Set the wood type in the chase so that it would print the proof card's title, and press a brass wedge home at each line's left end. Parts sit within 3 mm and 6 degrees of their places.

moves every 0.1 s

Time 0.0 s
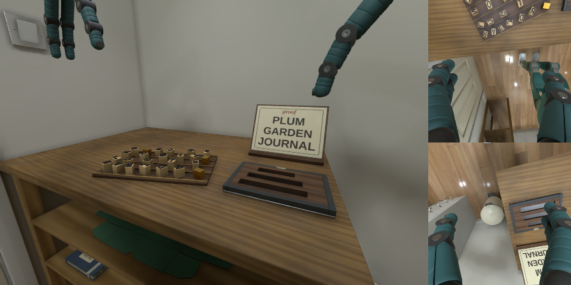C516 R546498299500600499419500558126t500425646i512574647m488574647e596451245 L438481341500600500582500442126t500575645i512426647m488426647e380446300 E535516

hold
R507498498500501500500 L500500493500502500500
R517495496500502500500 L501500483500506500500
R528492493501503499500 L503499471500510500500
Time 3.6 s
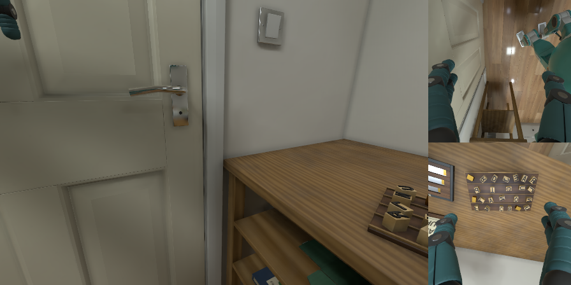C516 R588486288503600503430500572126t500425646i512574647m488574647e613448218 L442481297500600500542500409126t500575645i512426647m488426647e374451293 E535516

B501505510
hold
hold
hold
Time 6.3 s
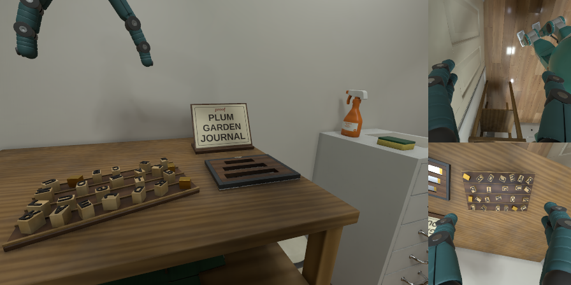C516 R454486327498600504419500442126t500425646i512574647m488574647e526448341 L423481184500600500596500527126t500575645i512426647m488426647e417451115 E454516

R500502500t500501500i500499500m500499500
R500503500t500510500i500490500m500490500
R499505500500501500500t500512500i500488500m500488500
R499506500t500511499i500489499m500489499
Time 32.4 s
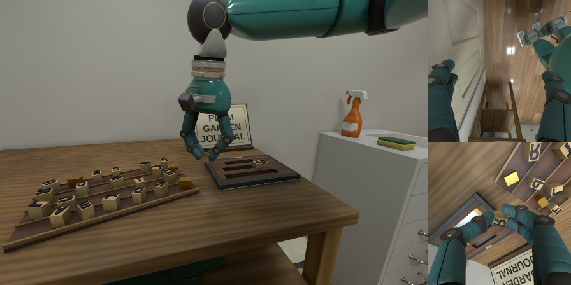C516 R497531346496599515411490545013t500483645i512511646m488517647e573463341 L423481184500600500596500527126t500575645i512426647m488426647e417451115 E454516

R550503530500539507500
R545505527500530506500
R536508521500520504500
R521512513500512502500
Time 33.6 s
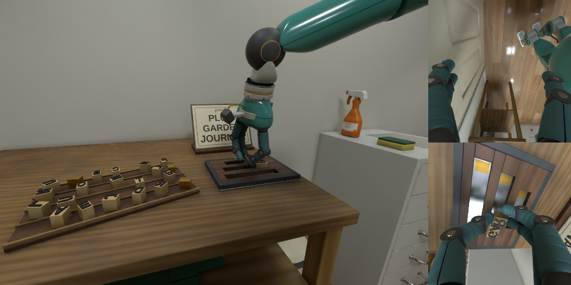C516 R519540358495597523446478581013t500483645i512511646m488517647e590453332 L423482184500600500596500527126t500575645i512426647m488426647e417451115 E454516

R500505499
R500503499
R501502498
R501501499496500499500
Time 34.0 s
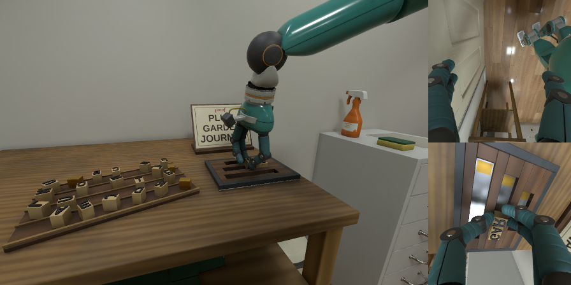C516 R519541357495597523446478581013t500483645i512511646m488517647e590454332 L423482184500600500596500527126t500575645i512426647m488426647e417451115 E454516

R501501501492500497500
R501502503491500497500
R502502504491500498500
R503502503492500498500
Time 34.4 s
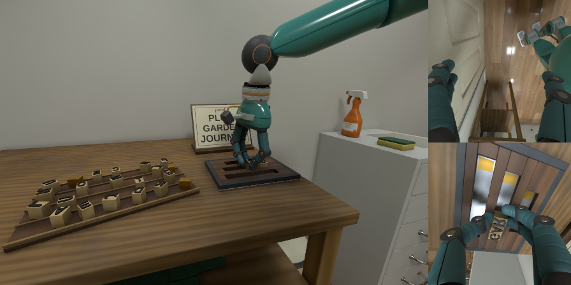C516 R520541358498600509445491583014t500483645i512511646m488517647e588456333 L423482184500600500596500527126t500575645i512426647m488426647e417451115 E454516

R502502503494500498500
hold
R501501501499500500500
R501500500
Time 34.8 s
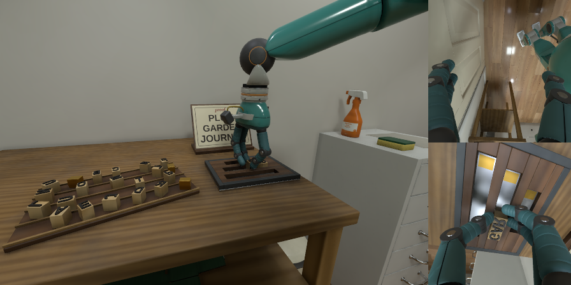C516 R521542359499600505445495583013t500483645i512511646m488517647e587457334 L423482184500600500596500527126t500575645i512426647m488426647e417451115 E454516

hold
Rt500502500m500495499
Rt500501500m500498500
Rt500499500i500501500m500501500
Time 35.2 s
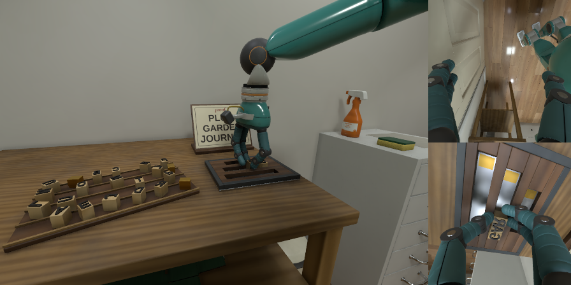C516 R521542359500600505445495583014t500483645i512511646m488517647e587457334 L423482184500600500596500527126t500575645i512426647m488426647e417451115 E454516

Rt500498500i500503500m500502500
Rt500496500i500504500m500504500
Rt500496500i500505500m500504500
Rt500496500i500503500
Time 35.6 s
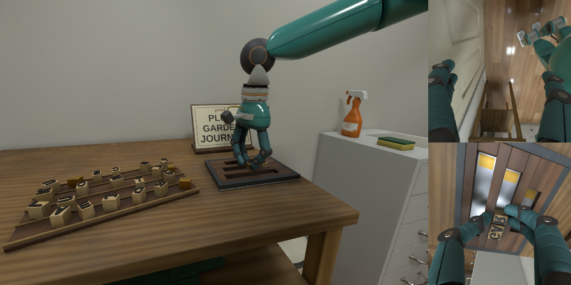C516 R521542359500600505445495583022t500479645i512515646m488521647e587457334 L423482184500600500596500527126t500575645i512426647m488426647e417451115 E454516

hold
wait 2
R500499500
R499491500
R497482499t500501500i500504500m500499499
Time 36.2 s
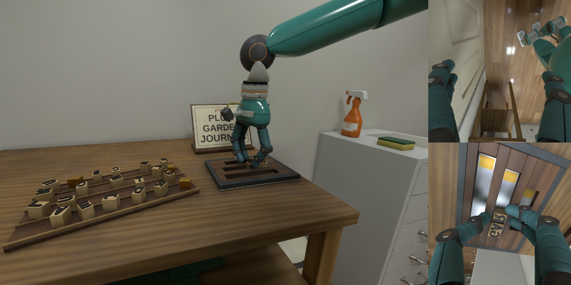C516 R520539359500600505445495583024t500478645i512516646m488522647e587456334 L423481184500600500596500527126t500575645i512426647m488426647e417451115 E454516

R491479497500501500500
R483480494499502500500
R471485491499502500500i500502501
R460491487499503500500e472516517
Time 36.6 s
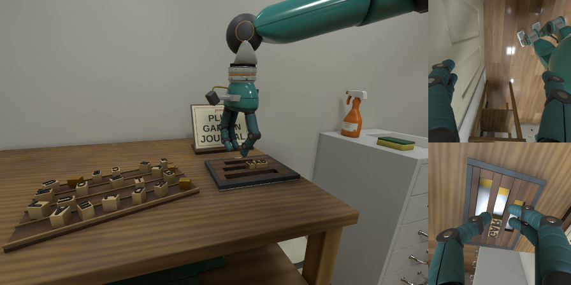C516 R511532356499600504447496585025t500479645i512520646m488521646e584457336 L423481184500600500596500527126t500575645i512426647m488426647e417451115 E454516

R451494484498505500500t500499500e461520520
R448495484497506500500e455522519
R448497484498506500500e452521516
R450499484499506500500e452517512
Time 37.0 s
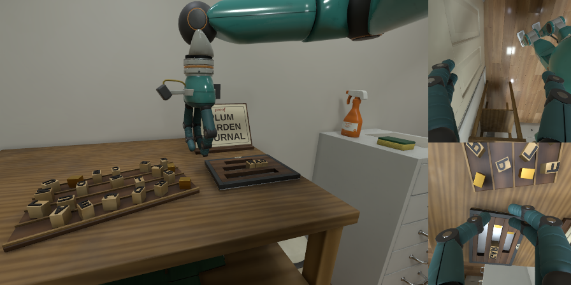C516 R488530348500600501455499589026t500478645i512521647m488521646e565466344 L423481184500600500596500527126t500575645i512426647m488426647e417451115 E454516

R459504486499504500500
R469506490499502500500
R481512494
R491515497
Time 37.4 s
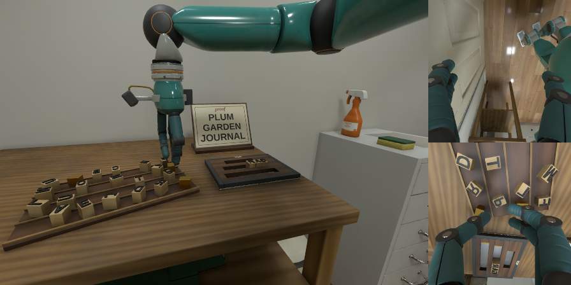C516 R477533345501600500457500590026t500478645i512521647m488521646e551471346 L423481184500600500596500527126t500575645i512426647m488426647e416451116 E454516

R497510499
hold
hold
hold
R500505499500501502500
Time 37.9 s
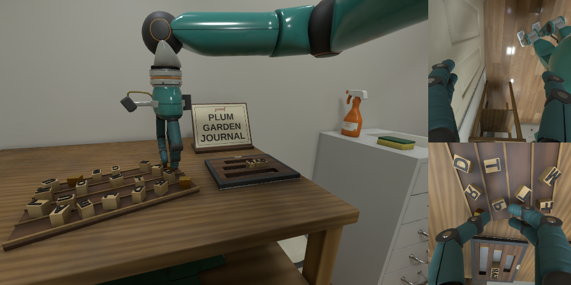C516 R476535344500600500458500591026t500478645i512521647m488521646e550473346 L423481184500600500596500527126t500575645i512426647m488426647e416451116 E454516

R500510498500501503500
R500511498
R500511499
R499510499
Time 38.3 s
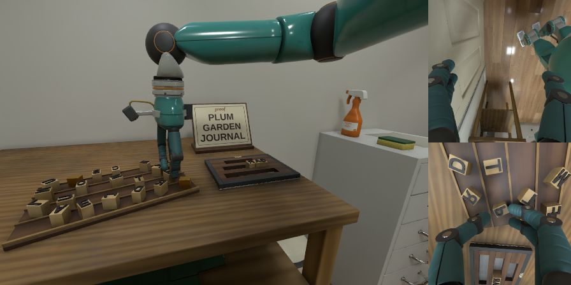C516 R476540344498600500458499591026t500478645i512521647m488521646e551475346 L423481184500600500596500527126t500575645i512426647m488426647e416451115 E454516

R500508500
hold
hold
R500501500
hold
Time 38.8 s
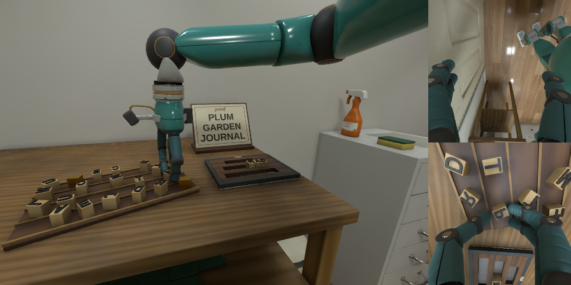C516 R476542344498600500458499591026t500478645i512521647m488521646e551476346 L423481184500600500596500527126t500575645i512426647m488426647e416451116 E454516

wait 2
Rt500504501i500494500m500496501
Rt500504500m500496500
Rt500505500m500495500
Rt500502499i500498499m500498499
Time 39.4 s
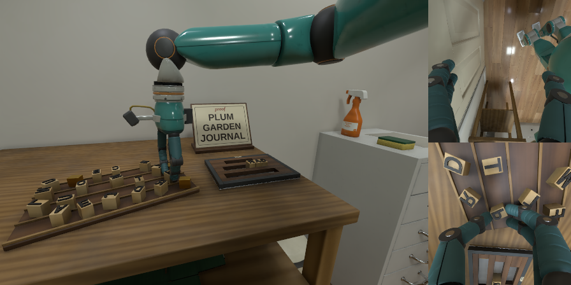C516 R476542344498600500458499591018t500481646i512516647m488517646e551476346 L423481184500600500596500527126t500575645i512426647m488426647e416451115 E454516

Rt500505498i500496498m500497499
hold
Rt500504499
hold
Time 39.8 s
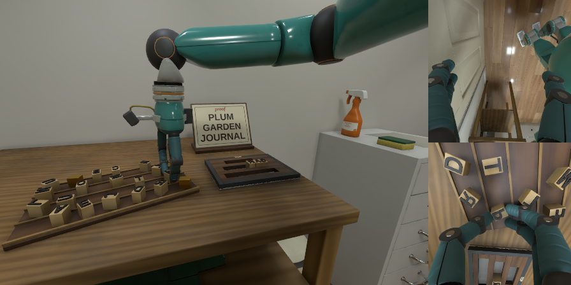C516 R476542344498600500458499591016t500483645i512516647m488515646e551476346 L423481184500600500596500527126t500575645i512426647m488426647e416451115 E454516

R500495500i500495499
R501486500
R504479503500495500500
R509476506499486500500
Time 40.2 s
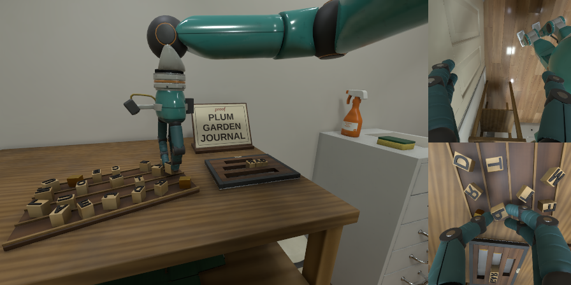C516 R477535344498600500453499588016t500483645i512516647m488515646e552473346 L423481184500600500596500527126t500575645i512426647m488426647e416451116 E454516

R517480510498475499500
R526489515498465499500
R530496518498458500500
R528498518497453500500e521490496
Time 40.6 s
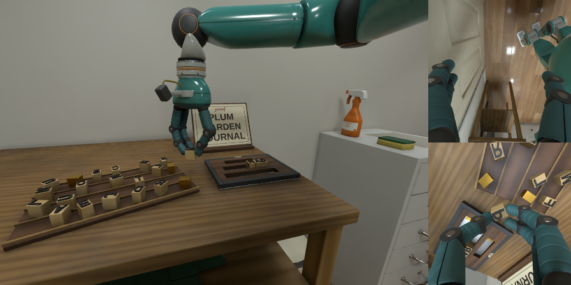C516 R488531351500600495414502551016t500483645i512516647m488515646e561469345 L423481184500600500596500527126t500575645i512426647m488426647e416451115 E454516

R525499516497451500500
R522499514497451501500
R522501513496451502500
R521501514496451503500
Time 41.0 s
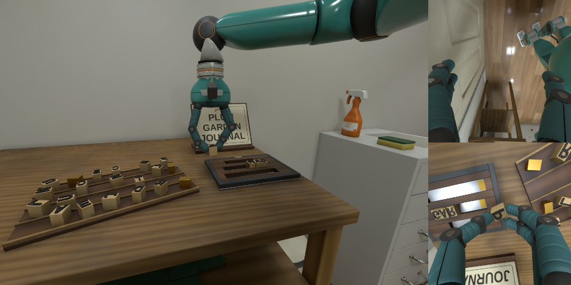C516 R498531357502599490402500480016t500483645i512516647m488515646e568466343 L423481184500600500596500527126t500575645i512426647m488426647e416451115 E454516

R521500514496451503500
R522500514496451503500
R525501515495451504500
R529502517495451505500e513493495
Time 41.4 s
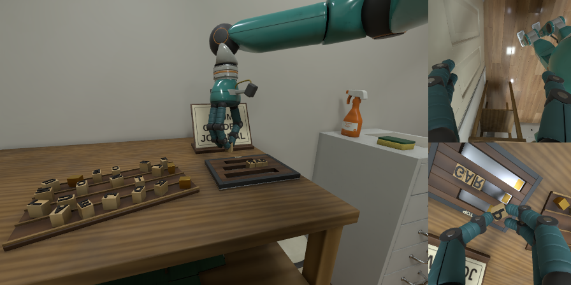C516 R509531363505599485441491420016t500483645i512516647m488515646e573466342 L423481184500600500596500527126t500575645i512426647m488426647e417451115 E454516

R531504518495455505500
R529506518496463505500
R522511513497474504500
R513514508499485502500
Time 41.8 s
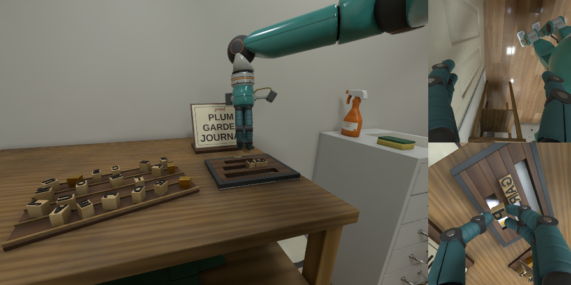C516 R520534370506598482485483403016t500483645i512516647m488515646e578464340 L423481184500600500596500527126t500575645i512426647m488426647e416451115 E454516

R506513504500493500500
R501506501500497500500
hold
hold
hold
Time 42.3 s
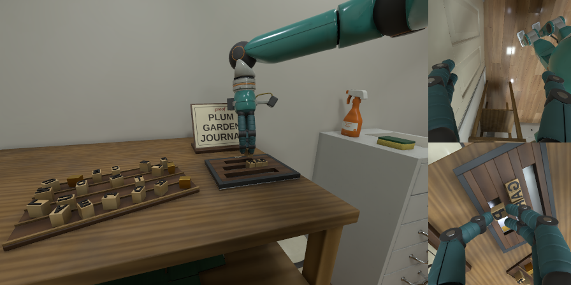C516 R521537370506598482489483402016t500483645i512516647m488515646e578465340 L423481184500600500596500527126t500575645i512426647m488426647e416451116 E454516

R500505501497503498500
R500509502494505496500
R500509502495504497500
R500506501
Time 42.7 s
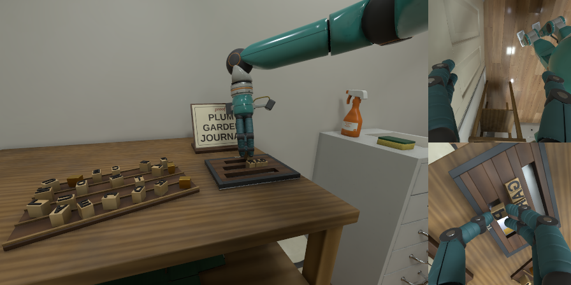C516 R521539371509597476484477404016t500483645i512516647m488515646e574469341 L423481184500600500596500527126t500575645i512426647m488426647e416451115 E454516

R501503501
R500501502501500500500
R500501501504500501500
R501501499508500502500
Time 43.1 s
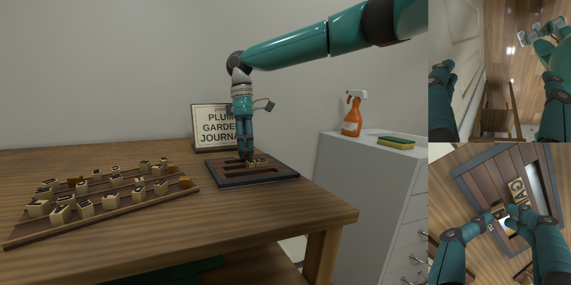C516 R521540371508597477483478404016t500483645i512516647m488515646e575469341 L423481184500600500596500527126t500575645i512426647m488426647e416451116 E454516

R503501498510500503500
R504501498509500503500
R504501498507500502500
R503500499506500501500
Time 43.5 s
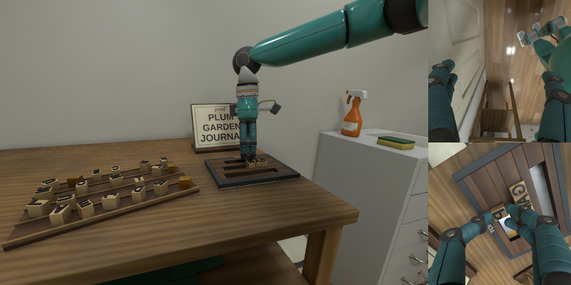C516 R522541371505599490484491402016t500483645i512516647m488515646e581464338 L423481184500600500596500527126t500575645i512426647m488426647e416451116 E454516

R502500499503500501500
hold
hold
hold
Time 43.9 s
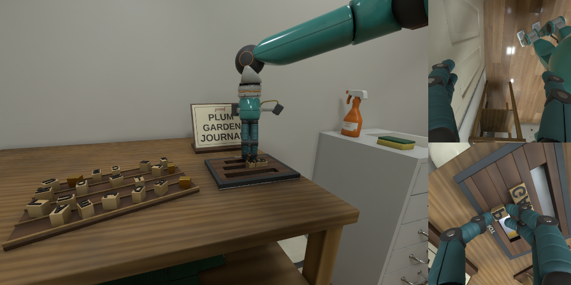C516 R523541371504600494484495401016t500483645i512516647m488515646e582463338 L423481184500600500596500527126t500575645i512426647m488426647e416451115 E454516

Rt500501500i500497499
R500500501t500499500i500499500
Rt500499500i500502500m500502500
R499498501t500497500i500503500m500503500
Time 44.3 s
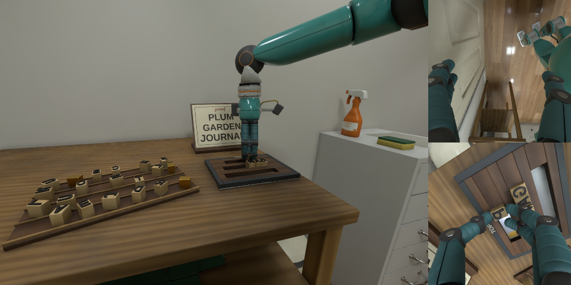C516 R523541371504600494484494401017t500481645i512517647m488515646e582463338 L423481184500600500596500527126t500575645i512426647m488426647e416451116 E454516

R499491500501501500500t500497500i500504500m500504500
R497483498
R490481494500504500500m500503501
R481483489500508500500
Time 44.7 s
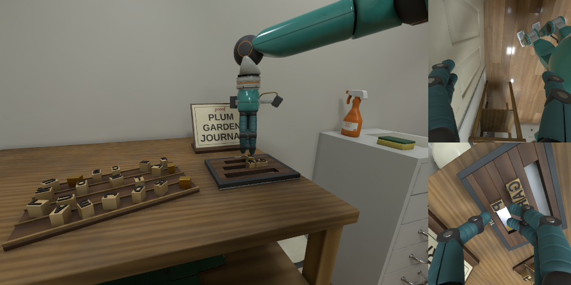C516 R520535370503600495481495402024t500478645i512521647m488518646e582461338 L423481184500600500596500527126t500575645i512426647m488426647e416451116 E454516

R468488481500512499500m500502501
R458493474501516499500e476510511
R451497470501521499500i500500499e471512512
R448497469502527500500m500501500
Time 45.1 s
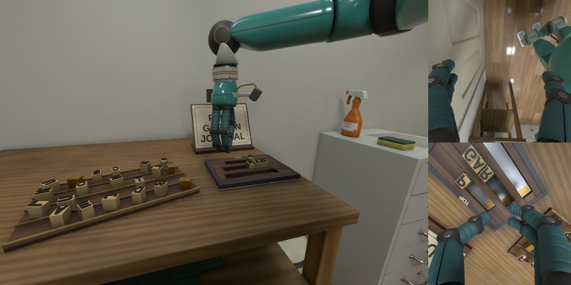C516 R503532360503600495458497409025t500478645i512521647m488520647e573466342 L423481184499600500596501527126t500575645i512426647m488426647e417451115 E454516

R447498468501533500500
R447497469502537500500
R447498468502541499500
R448499468502543500500
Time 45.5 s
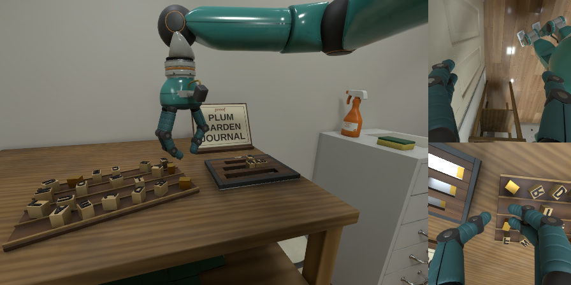C516 R480531346503600497418501443025t500478645i512521646m488521647e553473346 L423481184500600500596501527126t500575645i512426647m488426647e417451115 E454516

R448499468501543500500e449509500
R448499468501541501500e447506496
R447499468501537501500
R447499468501533501500
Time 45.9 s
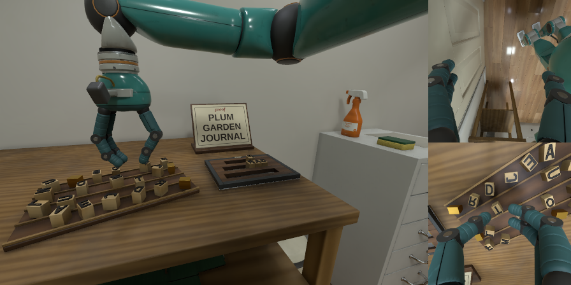C516 R457530332501600498400501500025t500478645i512521646m488521647e530476344 L423481184499600500596501527126t500575645i512426647m488426647e417451115 E454516

R448500468501528500500
R449501470501523501500
R457504474501517501500
R468508480501512501500
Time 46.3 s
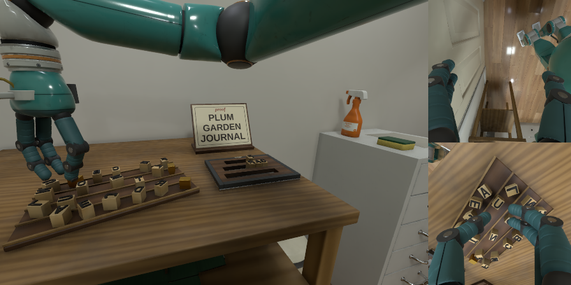C516 R436531319501600500406501535025t500478645i512521646m488521647e507479336 L423481184500600500596500527126t500575645i512426647m488426647e417451115 E454516

R481511488500507501500
R491513495500503501500
R497509499
hold
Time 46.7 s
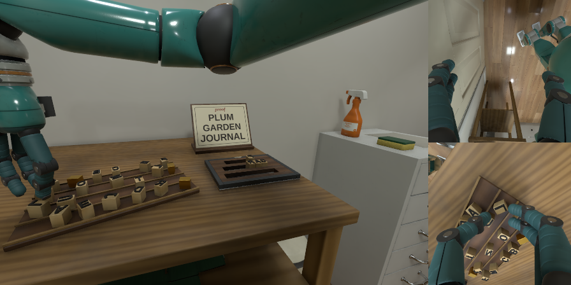C516 R430535316500600500409500541025t500478645i512521646m488521647e502481332 L423481184500600500596500527126t500575645i512426647m488426647e417451115 E454516

R500500500500500500500
hold
R501501500
R502505500499501501500
R502509501499503501500
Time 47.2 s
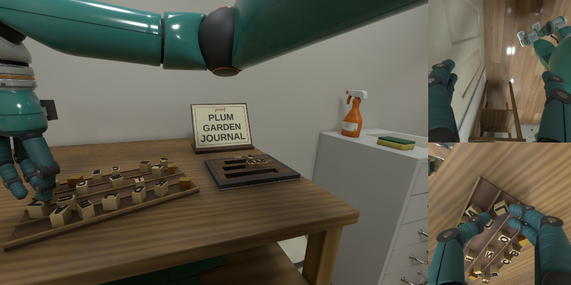C516 R431537316500600499409500542025t500478645i512521646m488521647e503482332 L423481184500600500596500527126t500575645i512426647m488426647e417451115 E454516

R501510501
R501510500e501502500
R501510500e501501500
R500508500
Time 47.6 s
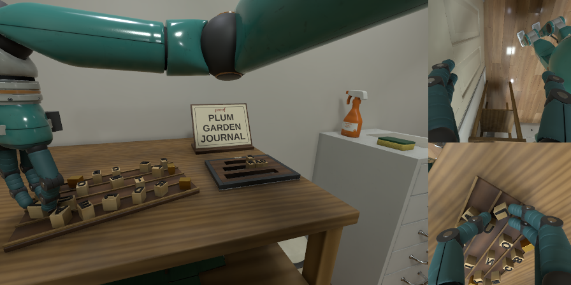C516 R431541316499600499410500543025t500478645i512521646m488521647e504484332 L423481184500600500596500527126t500575645i512426647m488426647e417451115 E454516

hold
R500501500
hold
hold
R500500500t500505500i500496500m500495500
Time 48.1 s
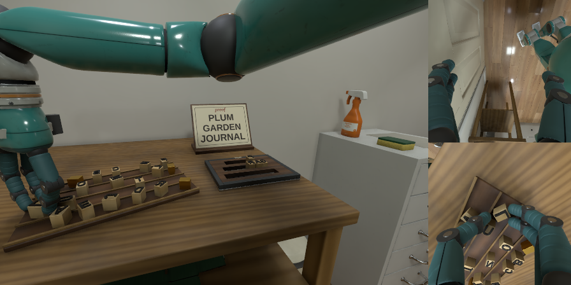C516 R431542316499600499410500543025t500478645i512521646m488521647e504484332 L423481184500600500596500527126t500575645i512426647m488426647e417451115 E454516

hold
Rt500505500i500496500m500495500
Rt500501500i500500501m500499500
Rt500503499i500498499m500498499
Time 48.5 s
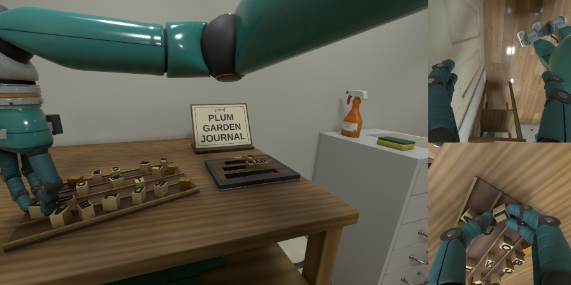C516 R431542316499600499410500543018t500482646i512519647m488516647e504484332 L423481184500600500596500527126t500575645i512426647m488426647e417451115 E454516

Ri500497499m500498499
Rt500505499i500495499m500497499
Rt500504499
R500495500i500495499
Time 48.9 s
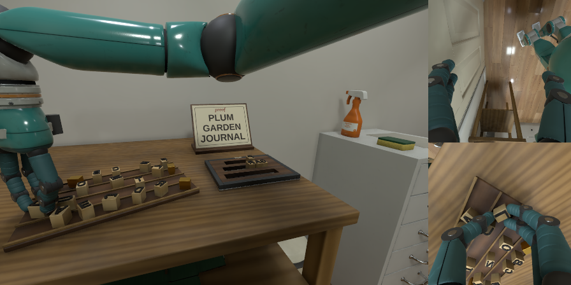C516 R431542316500600499410500543015t500484645i512518647m488514646e504484332 L423481184500600500596500527126t500575645i512426647m488426647e417451115 E454516

R501487500i500494498m500498500
R504480503500498500500
R509477506499495500500
R519481512499491500500
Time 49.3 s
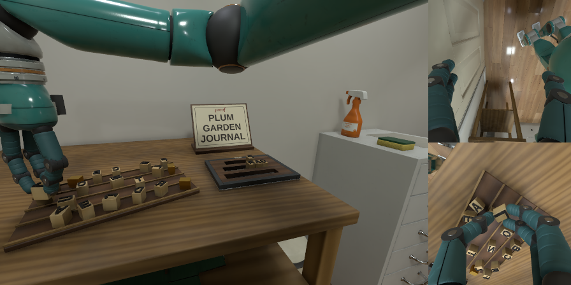C516 R434533318499600498408500538014t500484645i512518647m488512646e506481334 L423481184500600500596500527126t500575645i512426647m488426647e417451115 E454516

R530489519499488500500
R540496526498483499500
R547498530498477499500
R550498532497470500500
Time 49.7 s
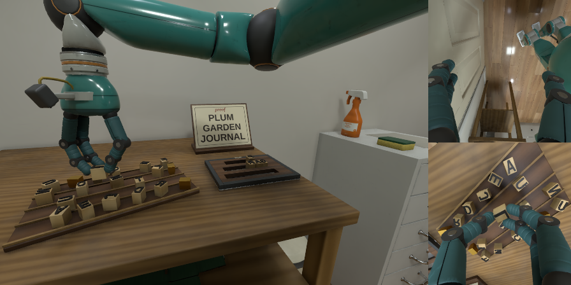C516 R452531329500600496400501509014t500484645i512518647m488512646e522479342 L423481184500600500596500527126t500575645i512426647m488426647e417451115 E454516

R551499532496465500500e553492513
R551500532496460501500e551490509
R551500532496456502500
R550500532495455502500
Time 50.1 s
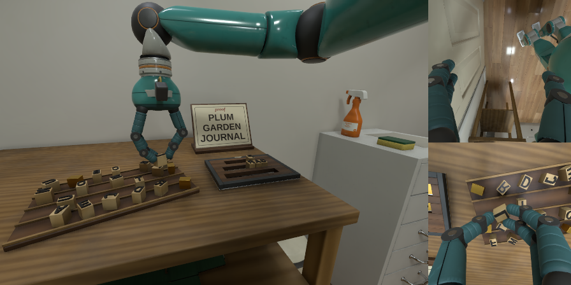C516 R474531343502599490413496451014t500484645i512518647m488512646e545475346 L423481184500600500596500527126t500575645i512426647m488426647e417451115 E454516

R551500532495456503500
R551501532495459503500
R551501533495462503500
R550502533496467504500
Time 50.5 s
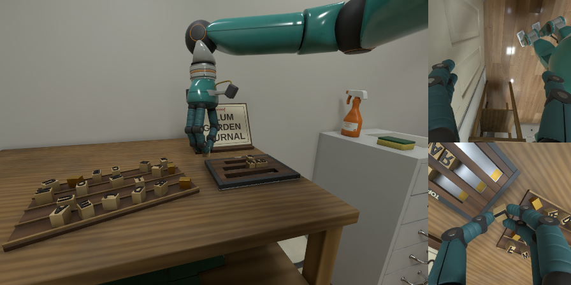C516 R497531357504599483456487411014t500484645i512518647m488512646e563472344 L423481184500600500596500527126t500575645i512426647m488426647e417451115 E454516

R550502532497472504500
R546504529497478502500
R539507524498484501500e517490494
R526511516499490501500e512493495
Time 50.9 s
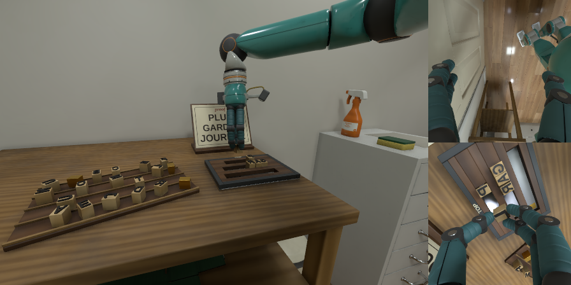C516 R515533368505598481483482403014t500484645i512518647m488512646e575467341 L423481184500600500596500527126t500575645i512426647m488426647e417451115 E454516

R513513509500495501500e507501497
R505512503
R501507501500499500500
hold
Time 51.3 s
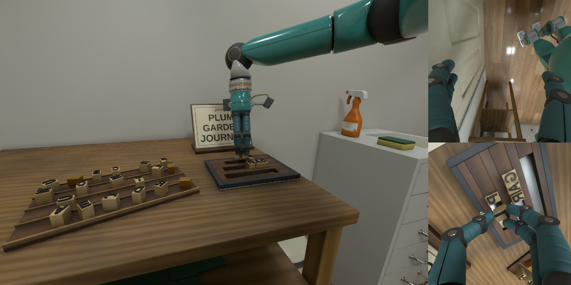C516 R518537370505598481487481403014t500484645i512518647m488512646e576468341 L423481184500600500596500527126t500575645i512426647m488426647e417451115 E454516

hold
hold
R500503501499504498500
R501507501499507497500
R501508501499505498500
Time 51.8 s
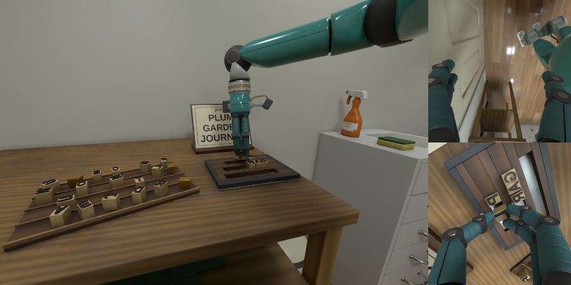C516 R518539370506598480481481404014t500484645i512518647m488512646e575469341 L423481184500600500596500527126t500575645i512426647m488426647e417451115 E454516

R500506501
R500503502
R500501502501500500500
R500501501504500501500
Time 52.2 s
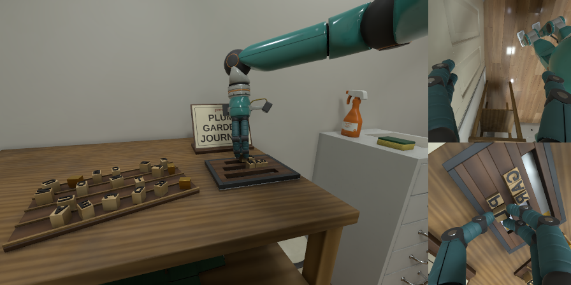C516 R518540371506598479480481404014t500484645i512518647m488512646e574470341 L423481184500600500596500527126t500575645i512426647m488426647e417451115 E454516

R501501499508500502500
R503501498509500502500
R504501498509500502500
R504501498508500503500
